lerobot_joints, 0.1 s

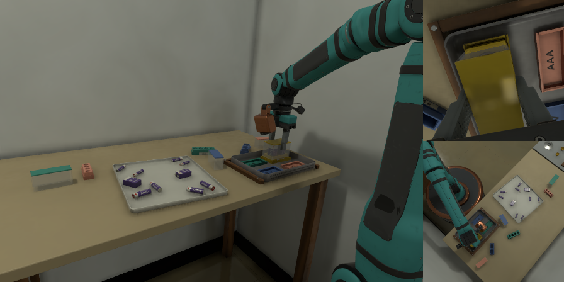R joints 9 -4 118 0 65 -111, 580 -77 64, 0 0 -100, -98 -21 0, 50. Camera -243 541 367, 88 -37 -29, -37 -93 6
{"j1.pos": 8.5, "j2.pos": -3.9, "j3.pos": 118.5, "j4.pos": 0.1, "j5.pos": 65.2, "j6.pos": -110.9, "grip.pos": 45}

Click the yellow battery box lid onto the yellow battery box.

{"j1.pos": 8.5, "j2.pos": -3.7, "j3.pos": 118.5, "j4.pos": 0.1, "j5.pos": 65.1, "j6.pos": -110.9, "grip.pos": 55}
